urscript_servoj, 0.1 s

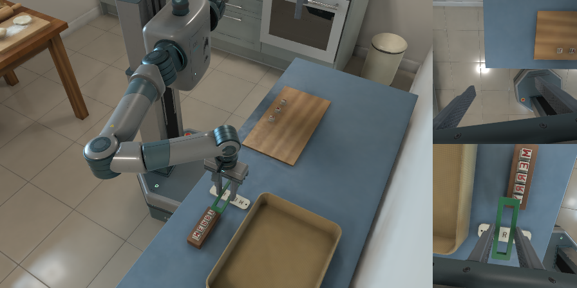R joints 104 86 -98 119 -86 94 -50, 432 -509 876, 0 1 -100, -99 12 0, 41. L joints -14 134 32 114 133 -83 39, 448 341 1113, 0 0 -100, 0 -100 0, 128. Torso joints 583. Base. Camera 678 -1167 1890, -26 62 -74, 93 37 -1
servoj([1.8073, 1.5065, -1.7076, 2.0760, -1.5031, 1.6412, -0.8763]) # right
rq_move(174) # right
servoj([-0.2375, 2.3315, 0.5546, 1.9958, 2.3272, -1.4479, 0.6876]) # left
rq_move(0) # left
set_torso([0.583])
set_base([0.000, 0.000, 0.0000])

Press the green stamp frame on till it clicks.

servoj([1.7924, 1.6102, -1.6849, 1.9754, -1.5361, 1.6744, -1.0714]) # right
rq_move(194) # right
servoj([-0.2380, 2.3325, 0.5546, 1.9957, 2.3268, -1.4478, 0.6879]) # left
set_base([0.000, 0.000, 0.0004])
